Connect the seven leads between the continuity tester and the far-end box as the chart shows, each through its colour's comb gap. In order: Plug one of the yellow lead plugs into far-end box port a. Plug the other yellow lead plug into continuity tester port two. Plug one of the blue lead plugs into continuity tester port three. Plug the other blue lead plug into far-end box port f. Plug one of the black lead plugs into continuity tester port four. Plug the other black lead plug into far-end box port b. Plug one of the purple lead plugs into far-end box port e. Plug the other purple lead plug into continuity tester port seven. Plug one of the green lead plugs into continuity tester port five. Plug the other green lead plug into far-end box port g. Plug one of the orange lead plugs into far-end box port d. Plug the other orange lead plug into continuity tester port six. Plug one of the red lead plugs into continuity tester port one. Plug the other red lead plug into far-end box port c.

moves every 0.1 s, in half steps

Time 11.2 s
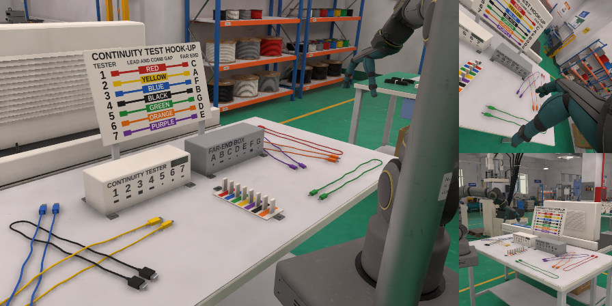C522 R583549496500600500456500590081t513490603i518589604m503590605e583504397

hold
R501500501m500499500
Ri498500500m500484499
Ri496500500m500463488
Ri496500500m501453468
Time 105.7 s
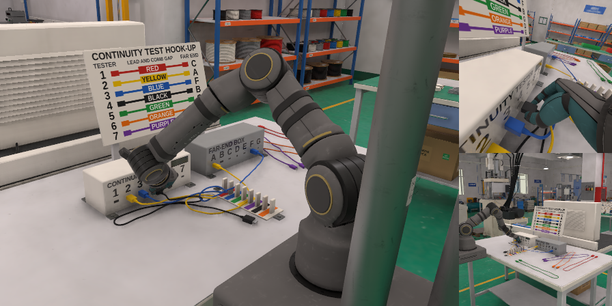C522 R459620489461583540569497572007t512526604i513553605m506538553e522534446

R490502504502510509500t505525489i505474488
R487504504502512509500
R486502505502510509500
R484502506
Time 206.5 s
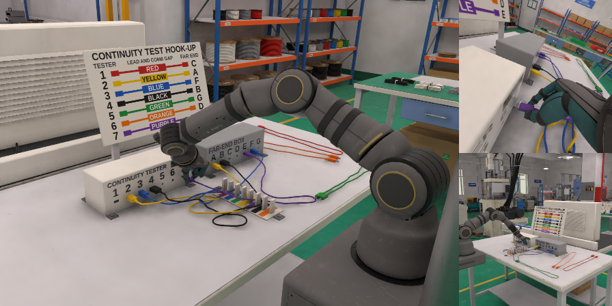C522 R479620507474591533580501560002t513528605i518547606m506538552e537543448

R491500508t504516494
R490500509501504501500
R492500510
hold
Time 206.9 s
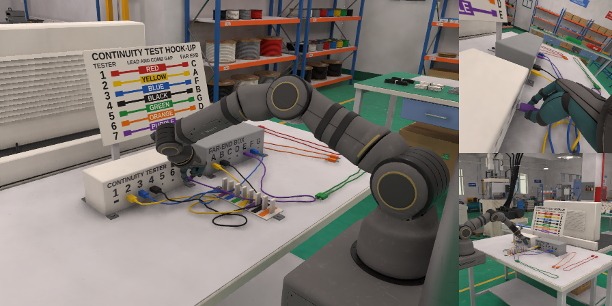C522 R478620508475591534582501558002t512529604i518548606m506538552e535546448

Rt506516495
hold
hold
R503498497
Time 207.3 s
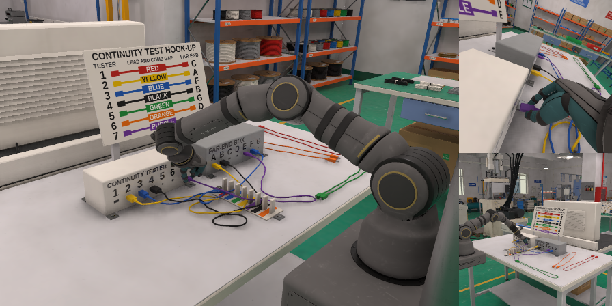C522 R478620508475591534582501558002t512529604i518548606m506538552e535546448

R509498492t508515495i499483493
R513500488
R515500486
Rt505516494i495482491
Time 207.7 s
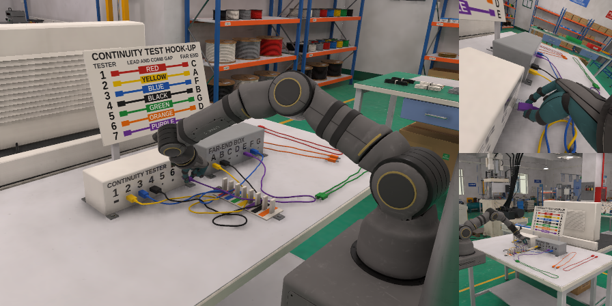C522 R479620507475590534582501558002t515528605i523547606m506538552e536544448

hold
R504498499
Ri500484493
Rt501517494i501486494
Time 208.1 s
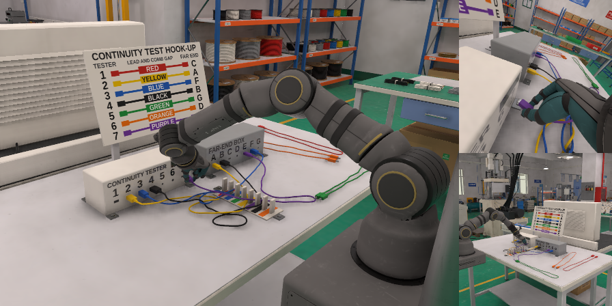C522 R480620506475590534582501558003t519527605i517547606m506538552e537543448

hold
Ri499484493
Rt499517494i501486494
hold
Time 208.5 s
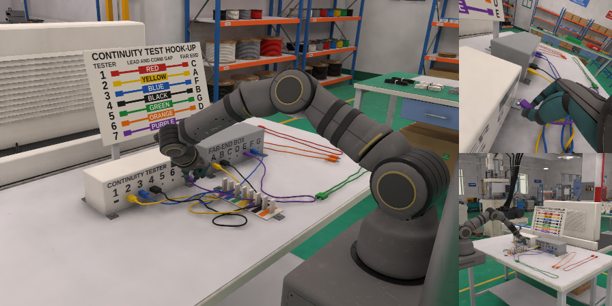C522 R480620506475590534582501558002t519528605i513547605m506538552e537543448

R500500503499490499500
R498500504494478497500
R498500507492464494500
R500500508489456494500t498516494
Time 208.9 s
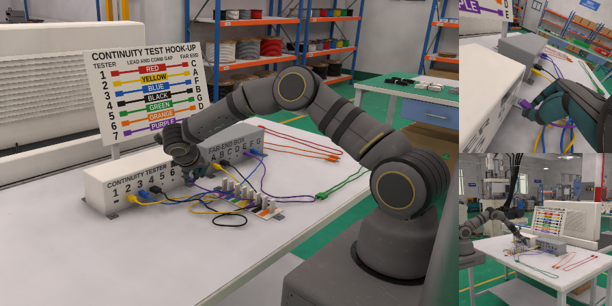C522 R480620507473592529574501567002t518528605i513547605m506538552e538541448

R498498510492464494500
R495498510494476497500
R492498510
R492498510t498515495i503484494
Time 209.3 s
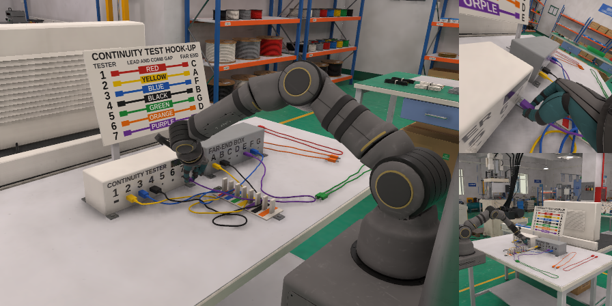C522 R479620508471593522565502576002t517528604i513548606m506538552e541539449

R494500508
hold
R499500501
hold
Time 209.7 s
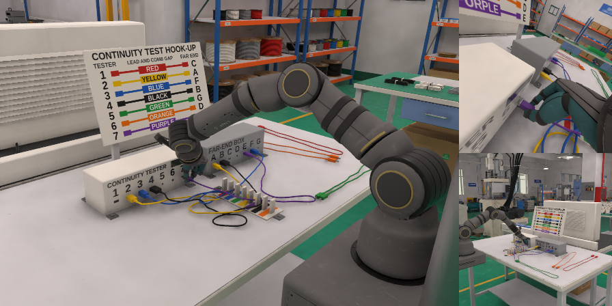C522 R478620508471593522565502576002t515529604i515549606m506538552e541540450

hold
R496500501t500518493i502480491
R493500504500502500500t501526488i504472485m500500501
R490502504t501527488i504471484
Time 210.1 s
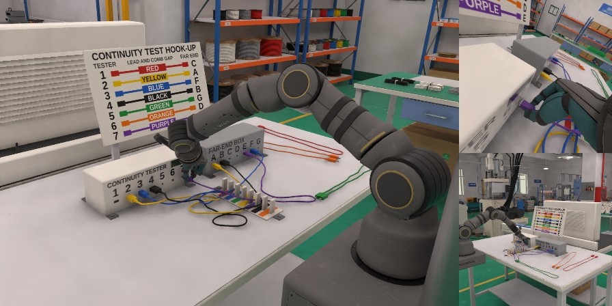C522 R478620509471593522565502576001t514529604i514548606m506538553e541541450

R488502505500504500500i505471484
R486502505
R486502505
R484502506
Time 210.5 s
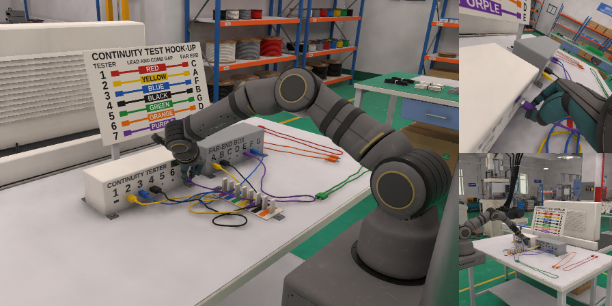C522 R477621509472593523566502575001t511529604i513549606m506538553e539543450

R484502506500500500500
R484500509
R483500508
R483500511
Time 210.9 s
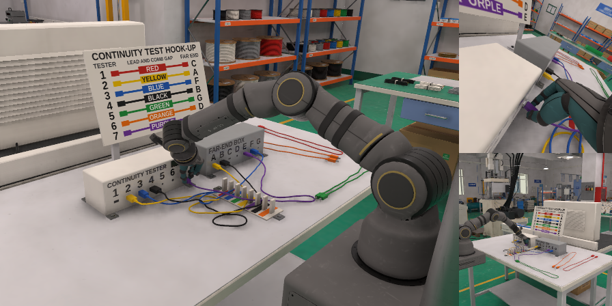C522 R476621510473593523567501574001t509530604i513549606m506538553e538545450

R483498511t508526488m500500499
hold
hold
hold
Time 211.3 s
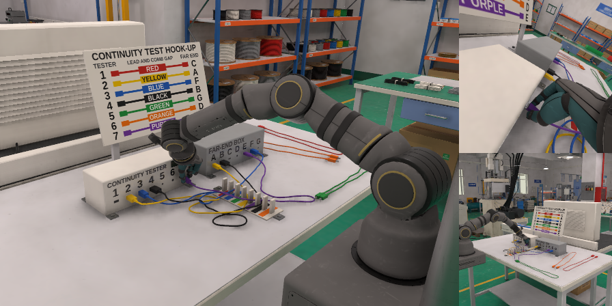C522 R475621511473593523567501575001t509530604i513549606m506538552e537546450

hold
R490498504
Rt509526488
hold
R493496501
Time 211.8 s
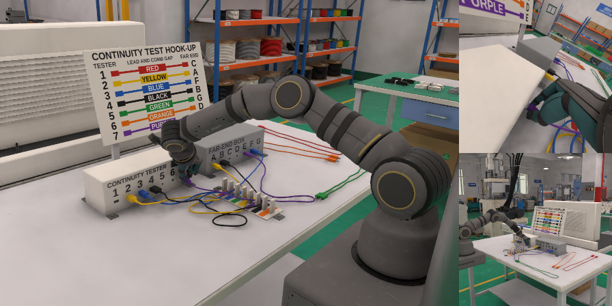C522 R475621511473593523567501575001t509530604i513549606m506538552e537546450

R502496496
R512494492501496501500
R520492487501494501500
R522492485
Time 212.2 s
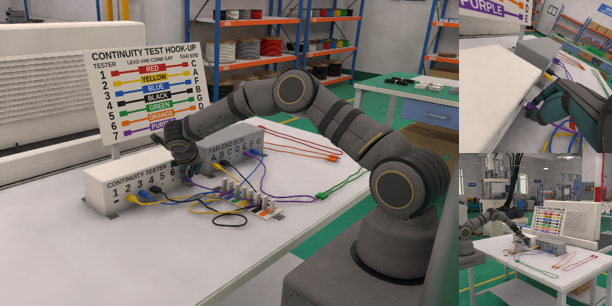C522 R476620510472593523566501576001t513529604i514549606m506538552e539543450

R520496490500496500500
hold
hold
hold
hold
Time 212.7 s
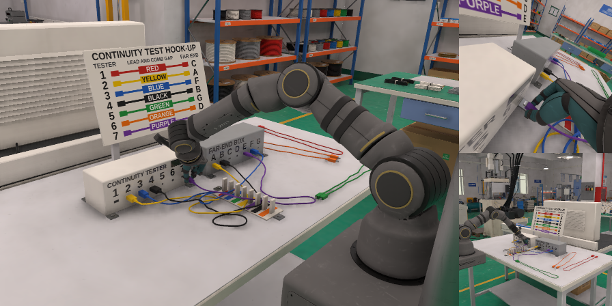C522 R478620509471593522564501577001t513529604i514548606m506538552e541540450

hold
R509498492
R518498484
R525498477
R529498476
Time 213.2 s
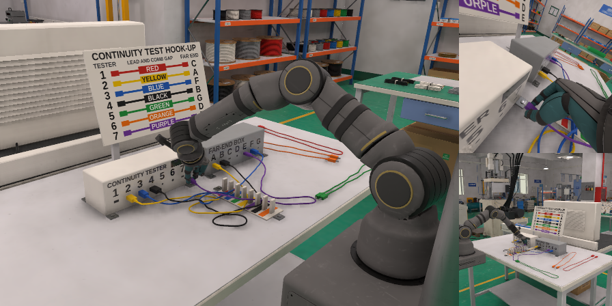C522 R480620507471593522564501577001t513529604i514548606m506538552e542538449

R523500481
hold
hold
hold
